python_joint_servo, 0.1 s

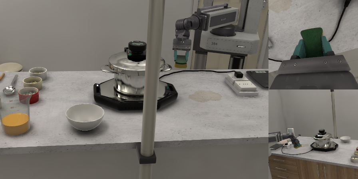R joints 32 9 4 19 -70 -46, 483 -204 111, 45 8 -89, 18 -98 0, 48. Torso joints 704. Base. Camera 2171 -43 703, -88 -21 -42, -25 97 4
arm.servo_j([0.558, 0.009, 0.004, 0.333, -1.226, -0.795])
arm.gripper.move(0.048)
torso.move(0.704)
base.move(0.000, 0.000, 0.000)

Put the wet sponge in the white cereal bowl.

arm.servo_j([0.562, 0.009, 0.004, 0.330, -1.228, -0.797])
arm.gripper.move(0.047)
